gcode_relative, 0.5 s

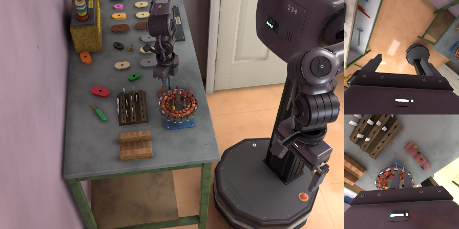R 397 -269 125, 0 0 -100, -89 -45 0, 10. L 460 407 468, 0 0 -100, 0 -100 0, 110. Base. Camera 952 705 1269, -33 -56 -76, -85 53 -3

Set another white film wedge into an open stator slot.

T1 G91 G1 X64.7 Y-17.3 Z-5.8 A-0.1 B0.0 C-19.7 S10.3
